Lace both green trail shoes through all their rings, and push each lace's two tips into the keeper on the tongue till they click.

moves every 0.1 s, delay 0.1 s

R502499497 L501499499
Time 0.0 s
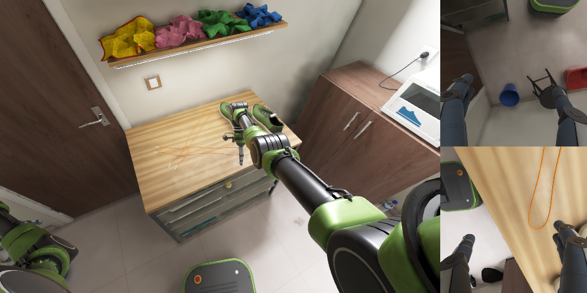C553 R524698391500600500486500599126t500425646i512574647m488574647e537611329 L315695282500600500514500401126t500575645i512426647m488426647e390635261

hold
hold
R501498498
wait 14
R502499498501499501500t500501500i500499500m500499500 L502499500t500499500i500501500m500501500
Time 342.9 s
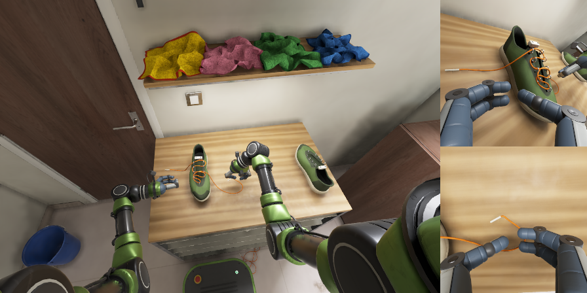C553 R523713359500600501598500517013t500484630i512514631m488515631e549653276 L446702352558550564581458459010t500514630i512487630m488487631e436655249

hold
hold
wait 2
R499499499499493501500t500502499i500499499m500499499
R499500500498485502500t500505497i500496498m500497498
R498501501499472504500t500502499i500498499m500499499
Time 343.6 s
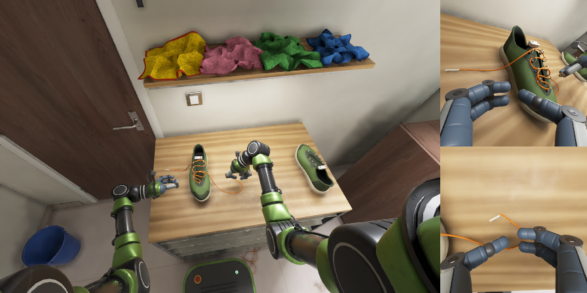C553 R523712359500600500598500521012t500485629i512514630m488514630e549652276 L446702352558550564581458459010t500514630i512487630m488487631e436655249

R497502501501462505500t500504498i500496499m500496499
R496502500507454504500t500500501i500500501m500499501
R495502499515451502500t500501500i500499500m500499500
R495502497521450499500t500498502i500501501m500501501
R495502496525451496500
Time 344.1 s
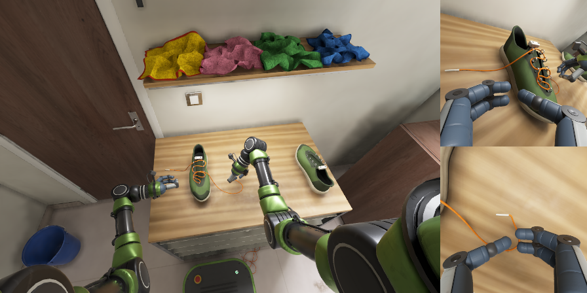C553 R521713359494600508572499570006t500488628i512511630m488512630e548650282 L446702351558550564581458459010t500514630i512487630m488487631e436655249

R495502497525451493500t500499501
R495502498523450490500
R494502500519449487500
R494503500515448484500
R494503500510447482500
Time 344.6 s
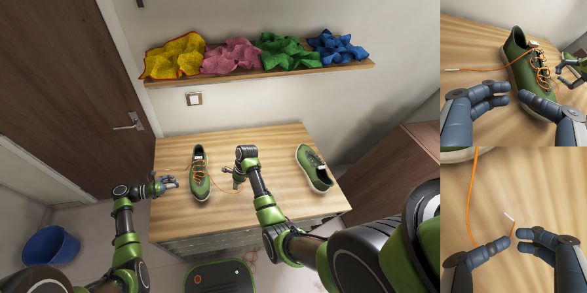C553 R519714360491594534509467594008t500487629i512511630m488512630e547653274 L446702352558550564581458459010t500514630i512487630m488487631e436655249

R494503500506447480500
R494502501501448479500
R494501501497449478500
R494501502491449477500
R494501502487450477500
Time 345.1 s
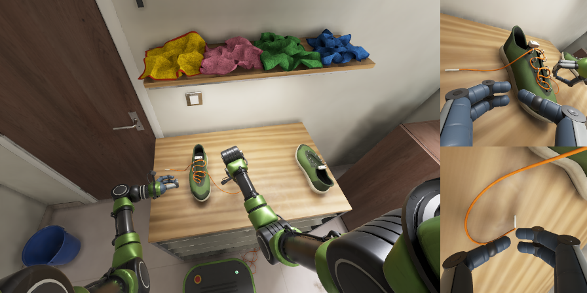C553 R517716361492595532436471571008t500487629i512511630m488512630e543652275 L446702352558550564581458459010t500514630i512487630m488487631e436655249

R494501502483451478500
R495501502481451480500
R495501502482449485500
R495502501485448490500
R496502501489447495500
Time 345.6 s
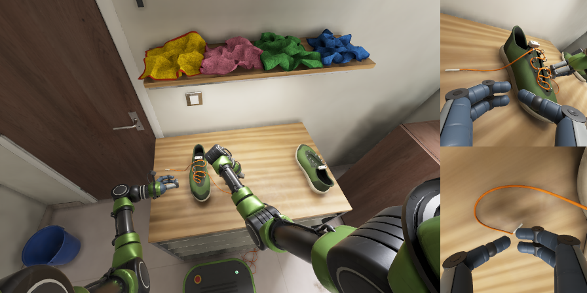C553 R515717362504600507401503512008t500487629i512511630m488512630e535648284 L446702351558550564581458459010t500514630i512487630m488487631e436655249

R497503500492448498500
R497502500495450500500
R497502500496452501500
R497503500498455502500
R497503500499457502500
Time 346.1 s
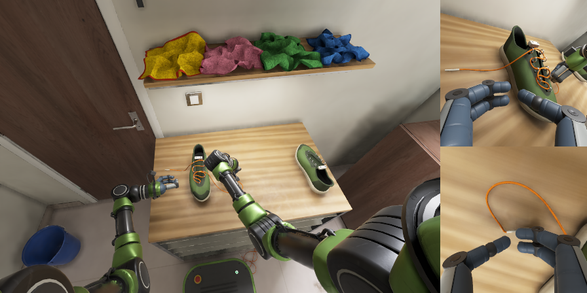C553 R512718362504600500417503444008t500487629i512511630m488512630e537650278 L446702352558550564581458459010t500514630i512487630m488487631e436655249

R497504500500461503500
R498504500500466502500
R499509500500474502500
R499513500500483502500
R500516499500491501500
